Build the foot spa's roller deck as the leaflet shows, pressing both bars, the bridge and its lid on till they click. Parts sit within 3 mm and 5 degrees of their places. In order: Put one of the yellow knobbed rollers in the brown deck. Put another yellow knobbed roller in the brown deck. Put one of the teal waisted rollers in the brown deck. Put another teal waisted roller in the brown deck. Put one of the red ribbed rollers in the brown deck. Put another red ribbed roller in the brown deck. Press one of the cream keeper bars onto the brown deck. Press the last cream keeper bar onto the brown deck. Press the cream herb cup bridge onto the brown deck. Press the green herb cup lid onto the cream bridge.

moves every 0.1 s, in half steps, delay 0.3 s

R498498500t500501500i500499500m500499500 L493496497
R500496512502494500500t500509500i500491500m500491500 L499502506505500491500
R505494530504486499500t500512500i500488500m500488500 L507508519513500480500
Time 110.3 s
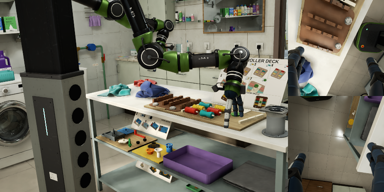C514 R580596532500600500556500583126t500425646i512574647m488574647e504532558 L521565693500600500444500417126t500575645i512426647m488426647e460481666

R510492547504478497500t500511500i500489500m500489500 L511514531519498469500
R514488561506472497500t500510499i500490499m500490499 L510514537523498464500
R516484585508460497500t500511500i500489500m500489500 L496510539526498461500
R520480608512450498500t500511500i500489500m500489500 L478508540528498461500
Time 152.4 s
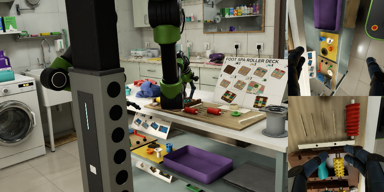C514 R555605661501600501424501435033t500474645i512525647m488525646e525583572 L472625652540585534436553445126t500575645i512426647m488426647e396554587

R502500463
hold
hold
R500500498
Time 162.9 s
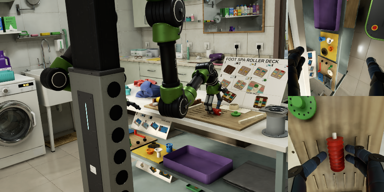C514 R585617635500600500424500435038t500472646i512527647m488527646e525585555 L472625652540585535436553445126t500575645i512426647m488426647e396554587

hold
Rt500505500i500495500m500496500
Rt500505500i500499500m500496500
Rt500506498i500495498m500497499
R500496500t500511496i500490497m500492498
R500476500t500516493i500486495m500488496
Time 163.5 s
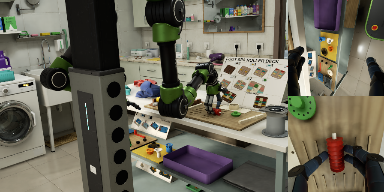C514 R585617635500600501424500435031t500475646i512524647m488524646e525585555 L472625652540585535436553445126t500575645i512426647m488426647e396554587

R498452502t500515494i500487496
R491426522t500515495i500486496m500487496
R483416545
R472434577
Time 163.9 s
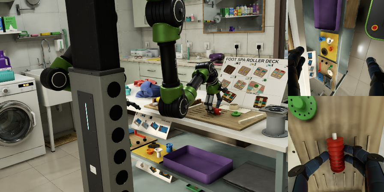C514 R585615635500600501424500435028t500478645i512523646m488524646e525585555 L472625652540585535436553445126t500575645i512426647m488426647e396554587

R464462605
R457488620
R456498627
R454498627
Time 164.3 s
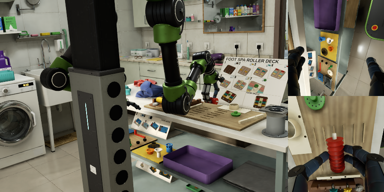C514 R582603643500600501424500435028t500478645i512523646m488523646e529584562 L472625652540585535436553445126t500575645i512426647m488426647e396554587

R456498627
R456498627
R455500625
R458500614
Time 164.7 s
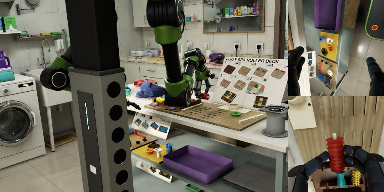C514 R574603665500600500424500435028t500478645i512523646m488523646e532580577 L472625652540585535436553445126t500575645i512426647m488426647e396554588

R464504601
R473514573
R482524550
R490520524
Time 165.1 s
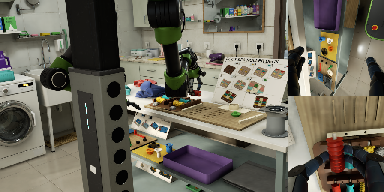C514 R568603684500600500424500435028t500478645i512523646m488523646e533574593 L472625652540585534436553445126t500575645i512426647m488426647e396554588

R495510509
hold
hold
hold
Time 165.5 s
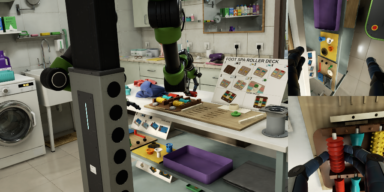C514 R564606695500600500424500435028t500478645i512523646m488523646e532569601 L472625652540585534436553445126t500575645i512426647m488426647e396554588

hold
hold
hold
R501498496
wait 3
R500506498
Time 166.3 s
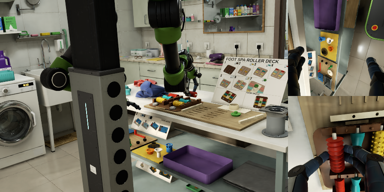C514 R564607695500600500424500435028t500478645i512523646m488523646e532569601 L472625652540585534436553445126t500575645i512426647m488426647e396554587

R500516498
R500526498
R500530498
R502530498
